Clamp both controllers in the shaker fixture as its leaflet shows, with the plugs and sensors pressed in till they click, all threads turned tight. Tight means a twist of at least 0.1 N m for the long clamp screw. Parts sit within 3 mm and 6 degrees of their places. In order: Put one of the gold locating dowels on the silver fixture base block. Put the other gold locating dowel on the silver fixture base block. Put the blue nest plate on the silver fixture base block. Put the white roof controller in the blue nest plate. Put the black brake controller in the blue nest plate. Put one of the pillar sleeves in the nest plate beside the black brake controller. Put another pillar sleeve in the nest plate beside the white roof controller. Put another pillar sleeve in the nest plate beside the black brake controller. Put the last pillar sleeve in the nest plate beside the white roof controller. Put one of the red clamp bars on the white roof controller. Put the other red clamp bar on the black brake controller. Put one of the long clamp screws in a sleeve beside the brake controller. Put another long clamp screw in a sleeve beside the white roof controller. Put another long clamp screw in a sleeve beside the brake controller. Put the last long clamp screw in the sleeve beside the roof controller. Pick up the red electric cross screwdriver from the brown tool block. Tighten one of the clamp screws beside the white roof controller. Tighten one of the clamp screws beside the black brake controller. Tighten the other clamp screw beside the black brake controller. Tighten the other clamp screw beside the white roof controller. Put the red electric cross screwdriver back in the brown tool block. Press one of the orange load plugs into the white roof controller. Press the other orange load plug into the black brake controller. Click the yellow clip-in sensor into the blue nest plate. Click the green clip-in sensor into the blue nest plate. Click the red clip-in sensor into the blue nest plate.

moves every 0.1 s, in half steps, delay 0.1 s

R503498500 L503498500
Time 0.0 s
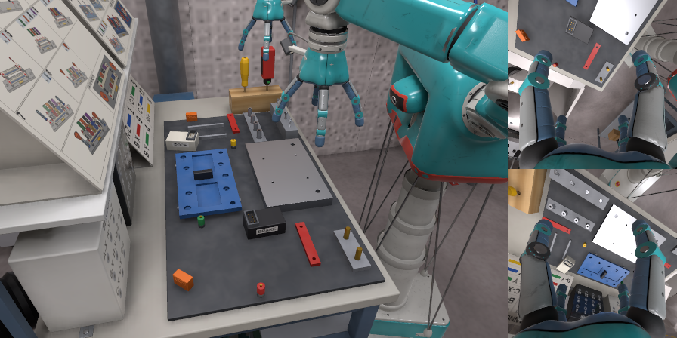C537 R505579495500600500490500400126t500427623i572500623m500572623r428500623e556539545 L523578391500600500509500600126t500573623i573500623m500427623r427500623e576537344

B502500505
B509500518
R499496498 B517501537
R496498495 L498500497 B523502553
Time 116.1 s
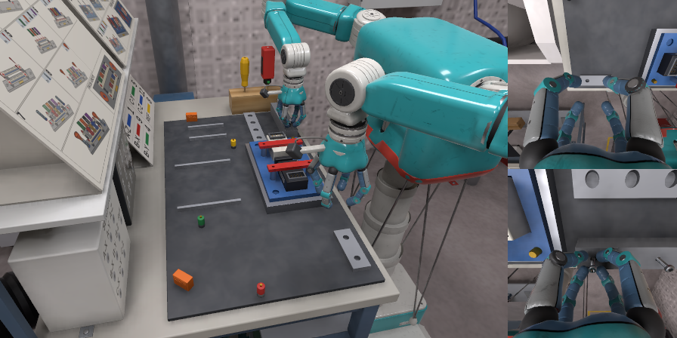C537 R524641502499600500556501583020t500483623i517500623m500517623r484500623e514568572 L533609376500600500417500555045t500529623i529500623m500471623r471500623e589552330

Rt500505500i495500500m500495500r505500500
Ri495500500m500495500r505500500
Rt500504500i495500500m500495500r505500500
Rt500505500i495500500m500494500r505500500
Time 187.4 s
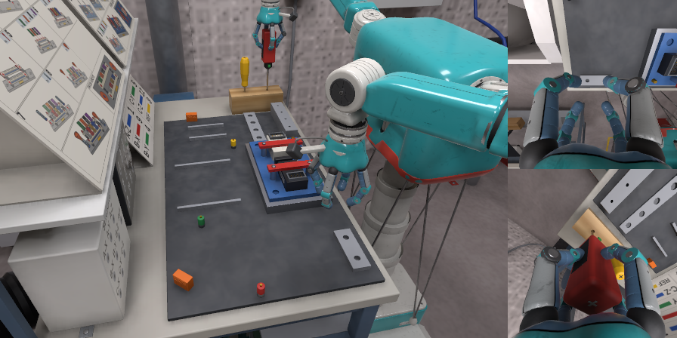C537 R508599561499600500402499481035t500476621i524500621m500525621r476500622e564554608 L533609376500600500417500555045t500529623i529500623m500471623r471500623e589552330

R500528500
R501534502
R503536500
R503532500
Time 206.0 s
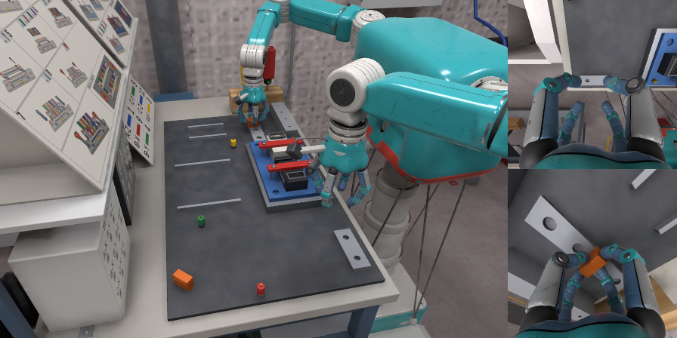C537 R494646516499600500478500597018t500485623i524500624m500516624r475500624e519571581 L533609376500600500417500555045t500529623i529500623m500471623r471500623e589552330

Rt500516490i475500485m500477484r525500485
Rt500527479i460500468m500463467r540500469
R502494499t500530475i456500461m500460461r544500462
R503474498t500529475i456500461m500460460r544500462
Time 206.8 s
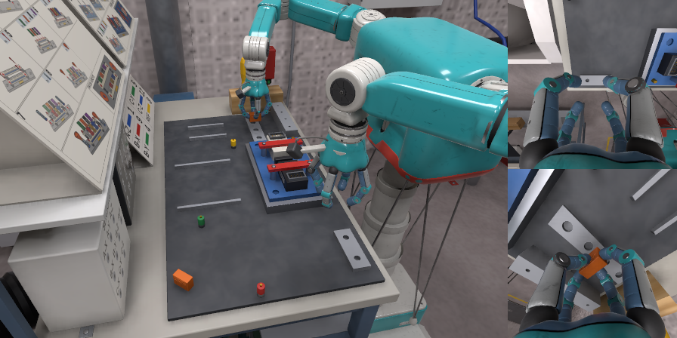C537 R497638509499600500478500597011t500489621i522500623m500513622r478500623e518568579 L533609376500600500417500555045t500529623i529500623m500471623r471500623e589552330

R539462414e468478429
R539464414500502500500
R539464414
R537462418
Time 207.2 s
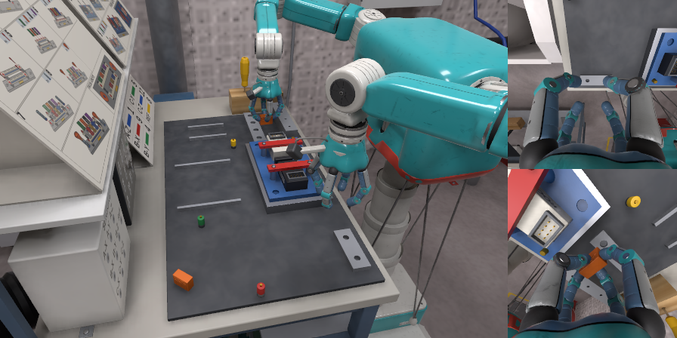C537 R506630490499600500479500598011t500489621i522500623m500513622r478500623e511564564 L533609376500600500417500555045t500529623i529500623m500471623r471500623e589552330

R535468425500502500500
R525488447
R515506469
hold
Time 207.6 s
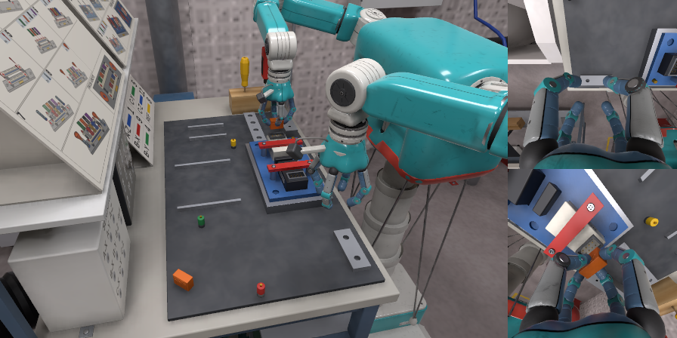C537 R512626476499600500480499598011t500489621i522500623m500513622r478500623e507561549 L533609376500600500417500555045t500529623i529500623m500471623r471500623e589552330

R502500499
R503498500
hold
hold
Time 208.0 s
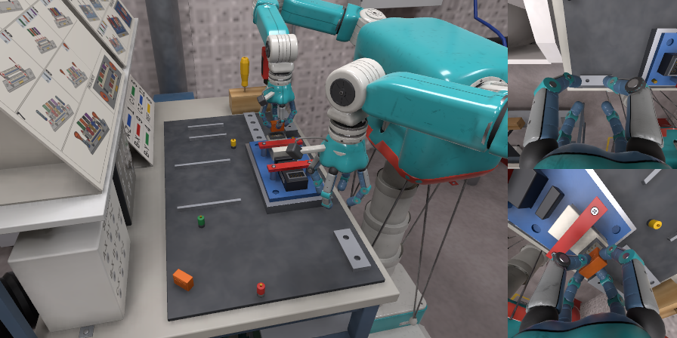C537 R512627475499600500480500598011t500489621i522500623m500513622r478500623e507562547 L533609376500600500417500555045t500529623i529500623m500471623r471500623e589552330

hold
R501500502496500501500
R501502502490500503500
R502504503484502505500
R504506505480502507500
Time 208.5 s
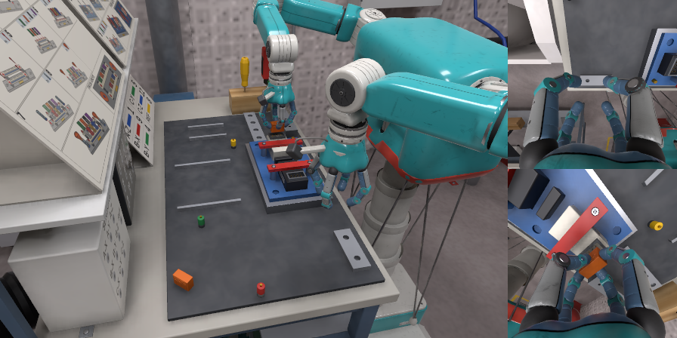C537 R512627475498600496480503598011t500489621i522500623m500513622r478500623e507563549 L533609376500600500417500555045t500529623i529500623m500471623r471500623e589552330

R502506503482502506500
R501504502487502502500
R501504502491500501500
R503506500
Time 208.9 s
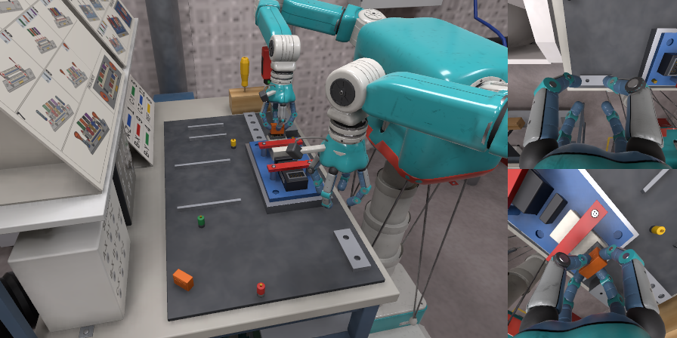C537 R512629476495599484481515597011t500489621i522500623m500513622r478500623e508565556 L533609376500600500417500555045t500529623i529500623m500471623r471500623e589552330

R502504503
R505502506
R506500508503500500500t500528476i456501460r544501461
R505502504506500498500
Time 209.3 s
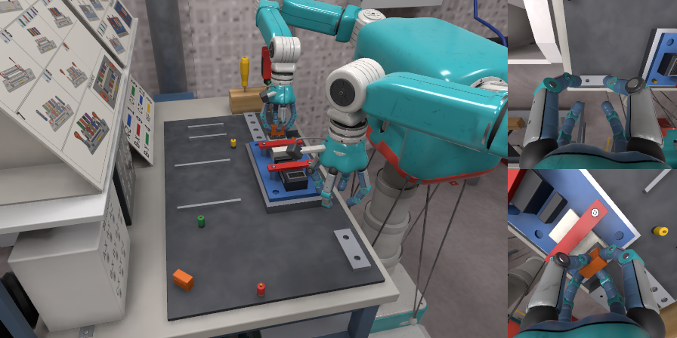C537 R512630476494598482481517597011t500489621i522500623m500513622r478500623e509566557 L533609376500600500417500555045t500529623i529500623m500471623r471500623e589552330

R504504499510500497500
R502504496516500495500
R501504494521500495500
R501502494521500495500
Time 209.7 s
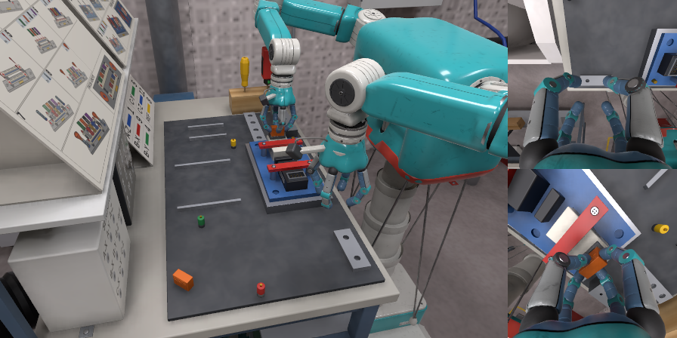C537 R513631476496599489481510598011t500489621i522500623m500513622r478500622e507566553 L533609376500600500417500555045t500529623i529500623m500471623r471500623e589552330

R501500494516500495500
R500502497
hold
R501500502500500500500
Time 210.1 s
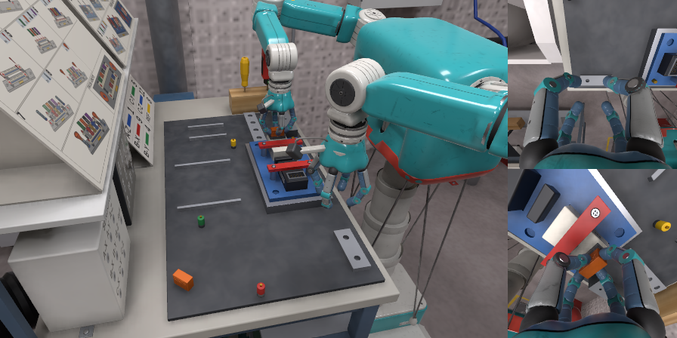C537 R512632475499600501482499598011t500489621i522500623m500513622r478500622e506565546 L533609376500600500417500555045t500529623i529500623m500471623r471500623e589552330

hold
hold
R503508500
R502514499
R501518502e499504496
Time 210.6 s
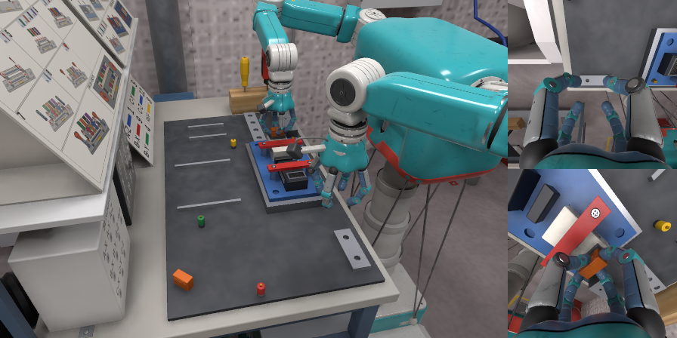C537 R512632475499600501482499598011t500489621i522500623m500513622r478500622e506565546 L533609376500600500417500555045t500529623i529500623m500471623r471500623e589552330

R501524502t500528477i456501460m500461461r543501462
Rt500529476i457500462m500460460r543500463
hold
R502514499
R502506499
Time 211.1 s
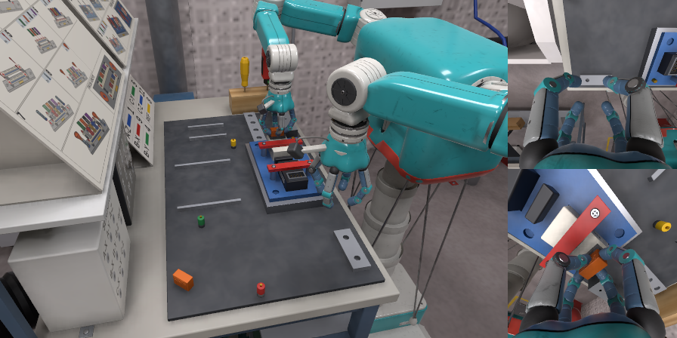C537 R512633475499600500482499598011t500489621i522500622m500513621r478500622e506565546 L533609376500600500417500555045t500529623i529500623m500471623r471500623e589552330

R503500500
R503494500
R502492499
hold
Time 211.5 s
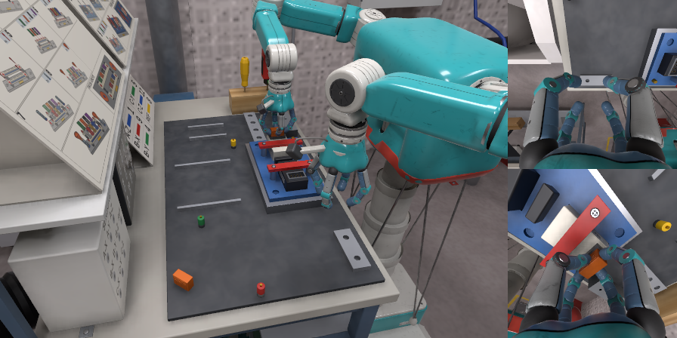C537 R512632475499600501482499598011t500489621i522500622m500513621r478500622e506565546 L533609376500600500417500555045t500529623i529500623m500471623r471500623e589552330

hold
R503496500
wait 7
Rt500522484i465500476m500468474r535500477 L479506495500500503500t500503500i503500500m500497500r497500500
Rt500507496i488500495m500489494r512500495 L453516490498500504500
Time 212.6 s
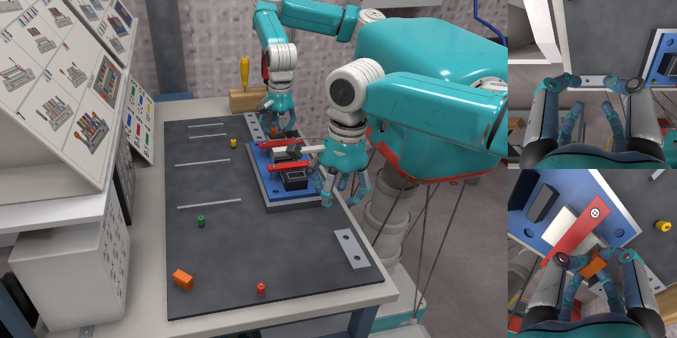C537 R512632475499600501482499598011t500489621i522500622m500513622r478500622e506565546 L533609376500600500417500555045t500529623i529500623m500471623r471500623e589552330

Rt500499500i501500500m500501500r499500500 L431526486498500504500
R503498500t500498500i502500500m500502500r498500500 L417532484499498506500i501500500
Rt500497500i502500500m500502500r498500500 L410534482499498508500
Rt500495500i503500500m500504500r497500500 L409534480499498508500
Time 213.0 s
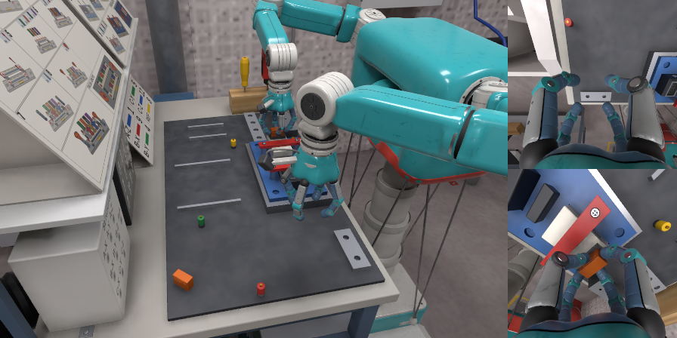C537 R512632475499600501482499598016t500486622i525500623m500515622r475500623e506564546 L518614373497600499416498555050t500532623i532500623m500468623r468500623e579556332

Rt500488501i508500500m500513500r491500500 L408536483498498507500e443522527
Rt500489501r493500500 L408536483498498507500e444520531
Rt500492501i504500500m500509501r497500500 L408534483499498508500
R500496500t500496501i498500500r503500500 L409534480499498508500
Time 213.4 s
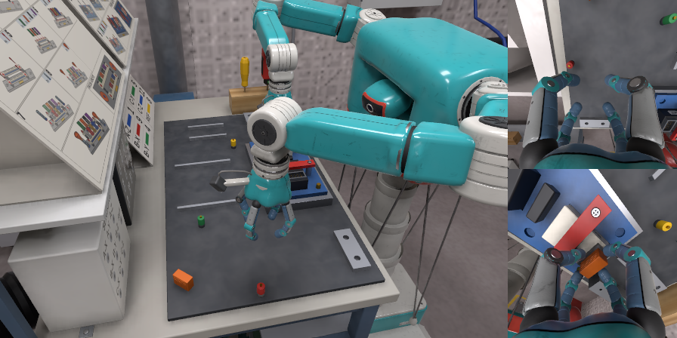C537 R512632475499600501482499598035t500476622i530500623m500524622r469500623e506565546 L497623369493600498416495553050t500532623i532500623m500468623r468500623e566561339

R500494500 L407534481499498508500
R500488500 L408534483499500508500
R501470502r501500500 L411532483499500508500
R502454506 L417530484499498508500
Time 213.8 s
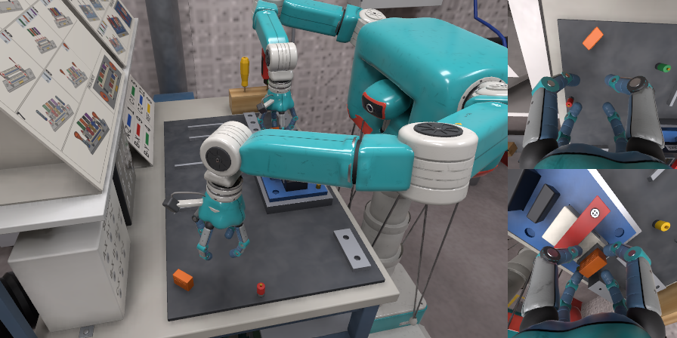C537 R512632475499600501482499598042t500472623i529500623m500528623r471500623e507564546 L479630365488599497415491553050t500532623i532500623m500468623r468500623e553569349

R496450532 L432522488498498507500
R489452563 L452514493
R486460582 L476506498498500504500
R485468588
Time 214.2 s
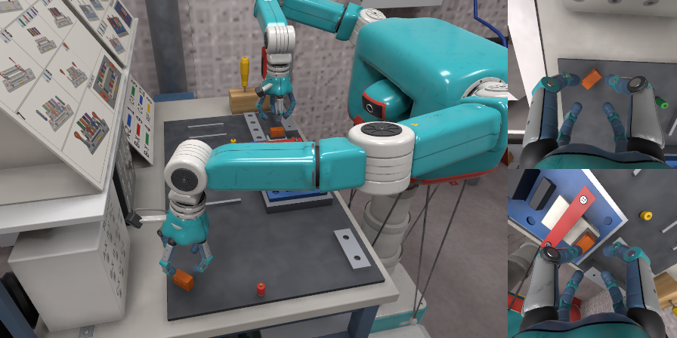C537 R511623480499600501482499598042t500472623i529500623m500528623r472500623e509559554 L462637361484599496415489552050t500532623i532500623m500468623r468500623e542577363

R483470589
R482470590
R483470592e552486581
R484470591499500498500e557486575
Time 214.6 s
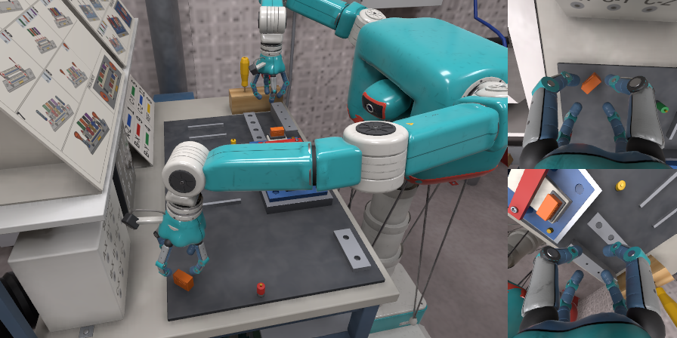C537 R506615502499600500482500598042t500472623i529500623m500528623r472500623e518557574 L460638361483598495416488552050t500532623i532500623m500468623r468500623e541578364

R484470586 L502496499
R483474579
R487478564
R493484545
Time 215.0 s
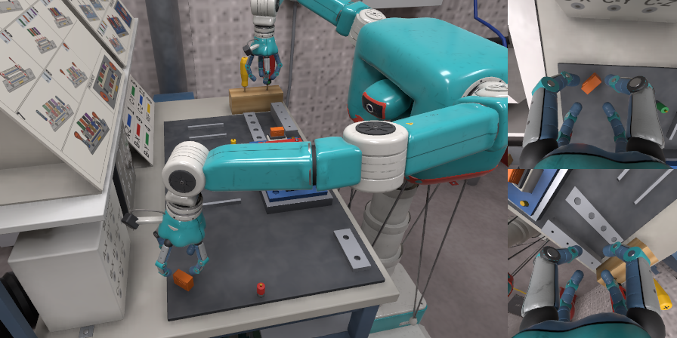C537 R502609521500600499482501598042t500472623i529500623m500528623r472500623e530555589 L460638361483598495416488552050t500532623i532500623m500468623r468500623e541578364

R498490524
hold
hold
hold
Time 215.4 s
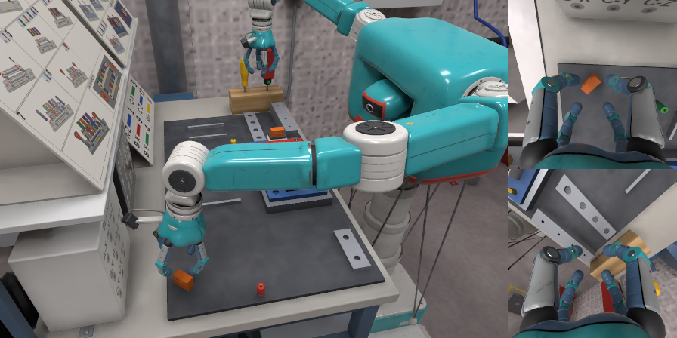C537 R501607528500600500482500598042t500472623i529500623m500528623r472500623e534555593 L460638361483598495416488552050t500532623i532500623m500468623r468500623e541578364

L504516499
L506532498500502503500
L505538496
L503534498498502501500
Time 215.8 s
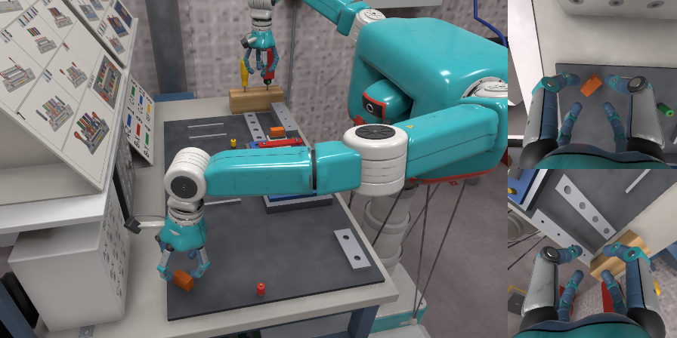C537 R501607527500600500482500598042t500472623i529500623m500528623r472500623e534555592 L461642361482598495416487553050t500532623i532500623m500468623r468500623e542579363

L503534500
L503526500
L503514500
hold
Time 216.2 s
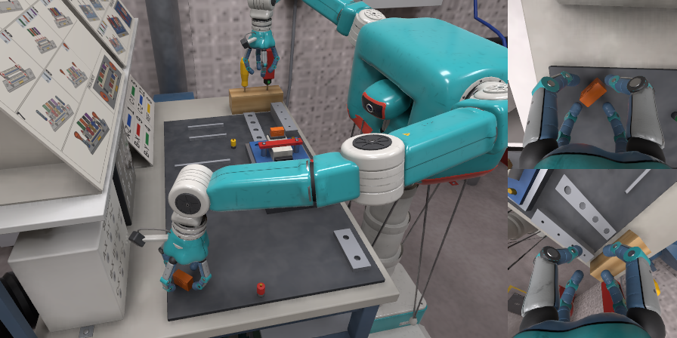C537 R501607527500600500482500598042t500472623i529500623m500528623r472500623e534555592 L461649360482598495416488554050t500532623i532500623m500468623r468500623e542584363

hold
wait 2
Lt500495500i496500500m500504500r504500500
Lt500487500i488500500m500512500r512500500
Lt500487500i488500500m500512500r512500500
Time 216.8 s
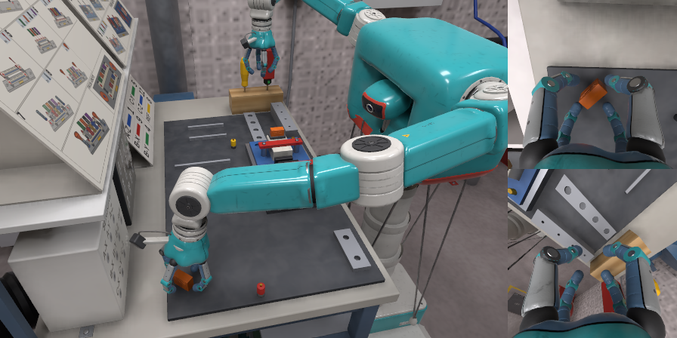C537 R501607527500600500482500598042t500472623i529500623m500528623r472500623e534555592 L461650361482598495417487554049t500531623i531500623m500469623r469500623e542584364

Lt500487500i488500500m500512500r513500500
Lt500497499m500503499
Lt500484491i482500490m500523488r518500490
L502500499t500472481i469500475m500540472r531500475
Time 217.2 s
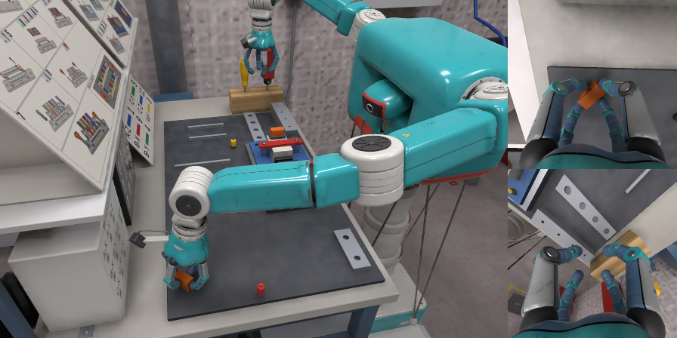C537 R501607527500600500482500598042t500472623i529500623m500528623r472500623e534555592 L461650361482598495417487554034t500522625i519500623m500474625r481500624e542584363

Lt500465472i464500463m500547458r536500463
L504494502500502500500t500466474i466500468r533500468
L508478507500508500500i467500470r533500469
L516464515500516500500i468500471m500546460r532500470
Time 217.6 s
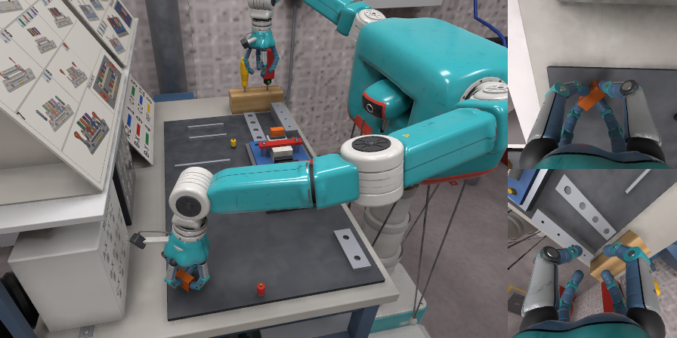C537 R501607527500600500482500598042t500472623i529500623m500528623r472500623e534555592 L461650361482598495417488554031t500520622i512500619m500476623r488500620e542584363

L535464534500536500500
L552472554500556500500
L558474562500564500500
L559474564499566498500
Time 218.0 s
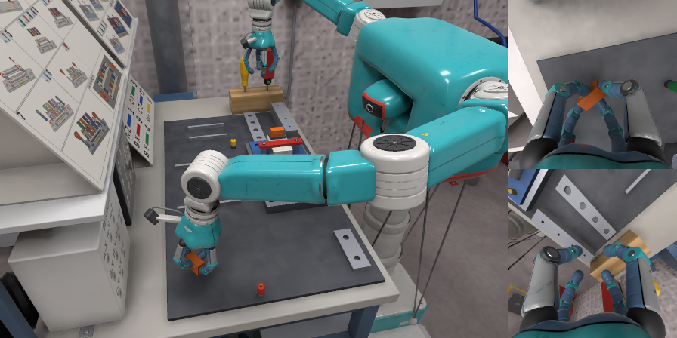C537 R501607527500600500482500598042t500472623i529500623m500528623r472500623e534555592 L466644366481598498430488570031t500520622i512500619m500476623r488500620e548578354

L559476564499566498500
L560476565502566499500
L560476562502566499500i468499472m500546459r532499471
L560476562499566498500e512484489
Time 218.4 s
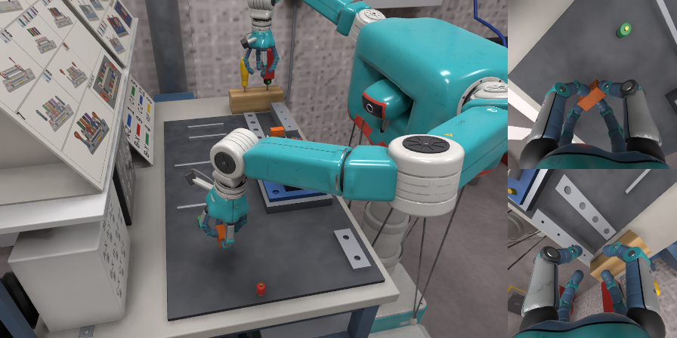C537 R501607527500600500482500598042t500472623i529500623m500528623r472500623e534555592 L481639383484598508478488597031t500520622i512500619m500476623r488500620e553574347

L559476564500566500500e508482494
L559476564502564499500
L562478564500564497500
L559474564500566500500i468499473r532499472
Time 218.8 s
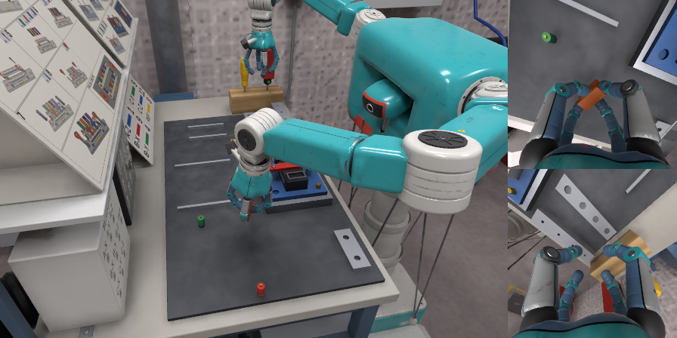C537 R501608527500600500482500598042t500472623i529500623m500528623r472500623e534555592 L492635395489598514522489597031t500520622i512500619m500476623r488500620e556571345

L559478564500566500500
L559476564500566500500
L560476565500566500500
L559476564500564500500i469499473m500546458r532499472
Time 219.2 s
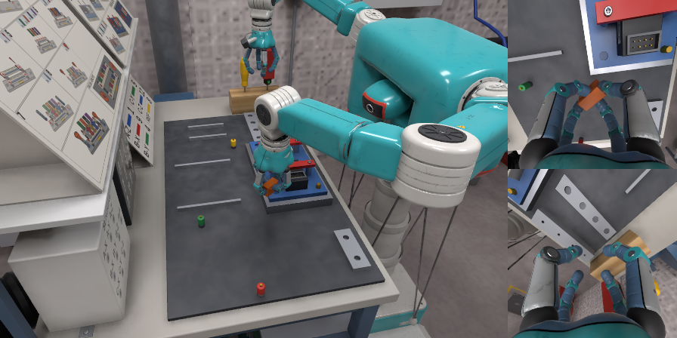C537 R501607527500600500482500598042t500472623i529500623m500528623r472500623e534555592 L507629411498599517571489569031t500520622i513500619m500476623r488500620e554569347

L558476562500562500500i469499473r532499472e478488528
L554480557499558498500i469499474r532499472e478486528
L538496542499542498500t500466474i469499474r532499472
L519512523502522499500i469499474r532499473
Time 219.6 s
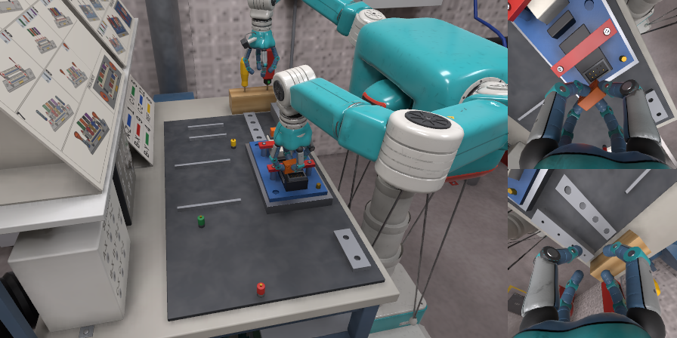C537 R501607527500600500482500598042t500472623i529500623m500528623r472500623e534555592 L520625425506599515595489529031t500520622i513500619m500476623r488500620e550566353

L509512509502508499500i469499474r531499473
Li469499474r531499473
Li469498474m500546457r531499473
Li469498474r531498473
L502498499i469498475r531498473
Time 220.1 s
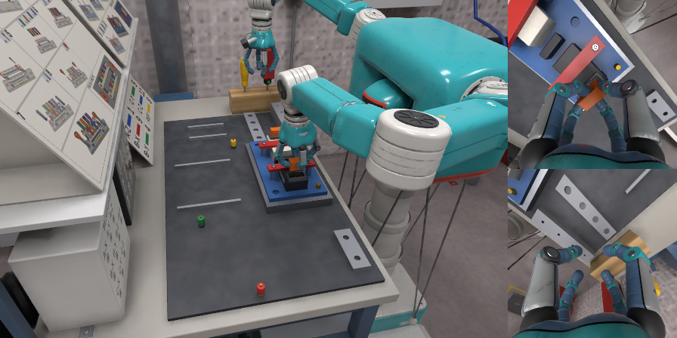C537 R501607527500600500482500598042t500472623i529500623m500528623r472500623e534554592 L522627428509598515598489519031t500520622i513500619m500476623r488500620e548568355

L502502499504500505500i469498475r531498473
L503504498506500508500i469498475r531498473
L503506498505500511500i469498475r531498474
L503506498505498511500i469498475r531498474
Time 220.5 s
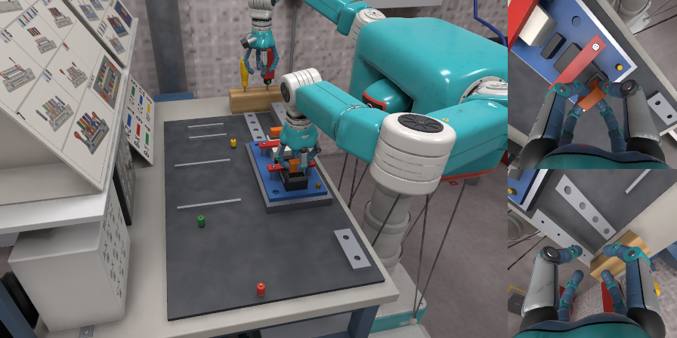C537 R501607527500600500482500598042t500472623i529500623m500528623r472500623e534554592 L522628427505598518598492518031t500520622i513500619m500476623r488500620e549569353

L504508499507498510500i469498475r531498474
L503508498507500510500i469498475r531498474
L503506498506500508500i469498475m500546456r531498474
L503504500504500505500i469498475r531498474
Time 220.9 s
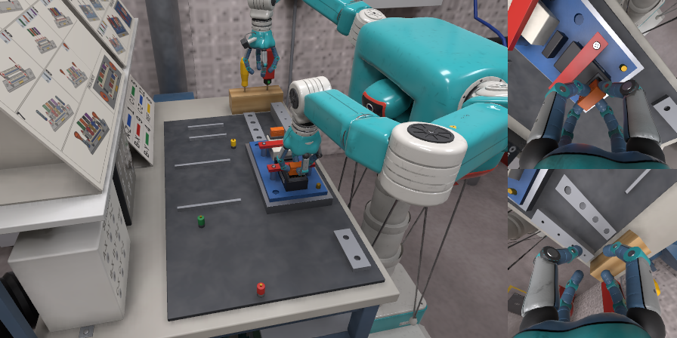C537 R501607527500600500482500598042t500472623i529500623m500528623r472500623e534554592 L523630427497597523598498519031t500520622i513500619m500476623r488500620e552570349

L502506499502500503500t500466473i469498475r531498474
L502506499i470498475r531498474
L506504498i470498476r531498474
L509500496i470498476r531498474
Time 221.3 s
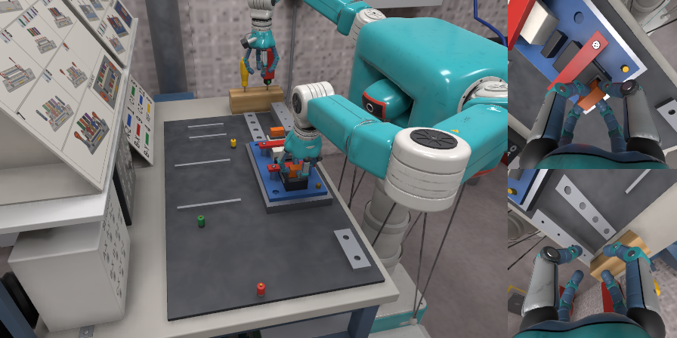C537 R501607527500600500482500598042t500472623i529500623m500528623r472500623e534554592 L523632427495597524598500519031t500520622i513500619m500476623r488500620e553572348

L508502497496500498500i470498476r531498475
L504504499494500495500i470498476r531498475
L500504500489500491500i470498477r530498475
L500504503485500489500i470497477r530498475
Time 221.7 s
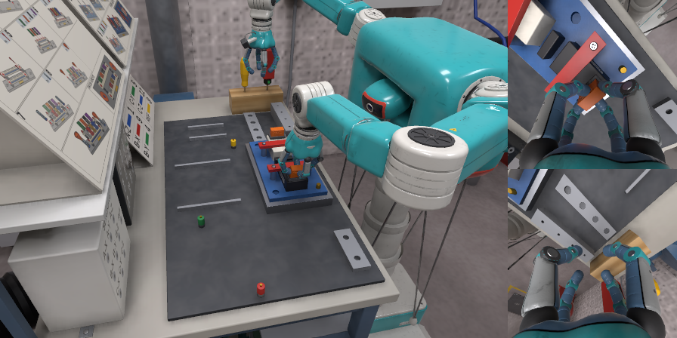C537 R501607527500600500482500598042t500472623i529500623m500528623r472500623e534554592 L523632427497598522598498519031t500520622i513500619m500476623r488500620e553572348

L498504504482500486500i470497477r530497475
L496502505482498486500i470497477r530497475
L498502504489500491500i470497476m500546455r530497475
L500502500i470497477r530497475
